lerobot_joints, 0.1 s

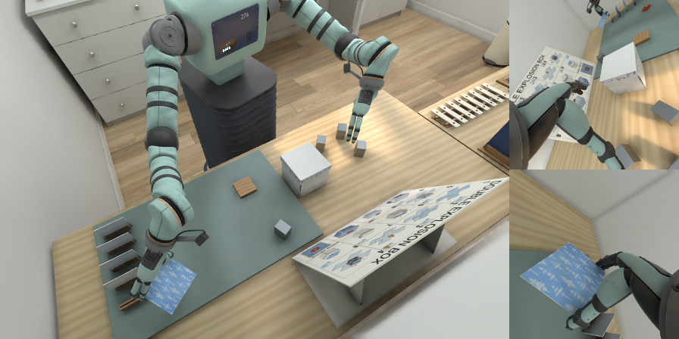R joints 46 40 14 62 23 -111 75, 544 -602 104, -21 -15 -97, 40 -92 5, 81, tips 13 -16 101, 18 94 102, 3 93 104. L joints 59 30 -25 88 94 -100 15, 564 78 159, -1 1 -100, -49 87 1, 81, tips 13 31 89, 18 -110 89, 3 -111 91. Torso joints 239. Base. Camera 850 -494 740, -49 34 -80, 63 77 -7
{"right_j1.pos": 45.7, "right_j2.pos": 39.8, "right_j3.pos": 13.5, "right_j4.pos": 61.6, "right_j5.pos": 23.0, "right_j6.pos": -110.8, "right_j7.pos": 75.3, "right_grip.pos": 100, "right_thumb_x.pos": 13.1, "right_thumb_y.pos": -15.8, "right_thumb_z.pos": 100.7, "right_index_x.pos": 17.5, "right_index_y.pos": 93.7, "right_index_z.pos": 101.9, "right_middle_x.pos": 3.4, "right_middle_y.pos": 93.3, "right_middle_z.pos": 103.7, "left_j1.pos": 58.9, "left_j2.pos": 29.7, "left_j3.pos": -25.0, "left_j4.pos": 87.6, "left_j5.pos": 93.5, "left_j6.pos": -100.2, "left_j7.pos": 15.0, "left_grip.pos": 100, "left_thumb_x.pos": 12.8, "left_thumb_y.pos": 31.4, "left_thumb_z.pos": 89.1, "left_index_x.pos": 18.2, "left_index_y.pos": -110.4, "left_index_z.pos": 89.4, "left_middle_x.pos": 3.3, "left_middle_y.pos": -110.8, "left_middle_z.pos": 90.6, "t1.pos": 239.3, "forward.pos": 0.0, "left.pos": 0.0, "turn_left.pos": 0.0}

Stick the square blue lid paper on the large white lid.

{"right_j1.pos": 45.8, "right_j2.pos": 39.8, "right_j3.pos": 13.5, "right_j4.pos": 61.5, "right_j5.pos": 23.0, "right_j6.pos": -110.9, "right_j7.pos": 75.3, "right_grip.pos": 100, "right_thumb_x.pos": 13.2, "right_thumb_y.pos": -10.1, "right_thumb_z.pos": 102.5, "right_index_x.pos": 17.0, "right_index_y.pos": 89.0, "right_index_z.pos": 103.4, "right_middle_x.pos": 3.6, "right_middle_y.pos": 90.6, "right_middle_z.pos": 104.5, "left_j1.pos": 58.9, "left_j2.pos": 29.7, "left_j3.pos": -25.0, "left_j4.pos": 87.6, "left_j5.pos": 93.5, "left_j6.pos": -100.2, "left_j7.pos": 15.0, "left_grip.pos": 100, "left_thumb_x.pos": 12.8, "left_thumb_y.pos": 31.5, "left_thumb_z.pos": 89.0, "left_index_x.pos": 18.1, "left_index_y.pos": -110.4, "left_index_z.pos": 89.4, "left_middle_x.pos": 3.3, "left_middle_y.pos": -110.8, "left_middle_z.pos": 90.5, "t1.pos": 239.3, "forward.pos": 0.0, "left.pos": 0.0, "turn_left.pos": 0.0}
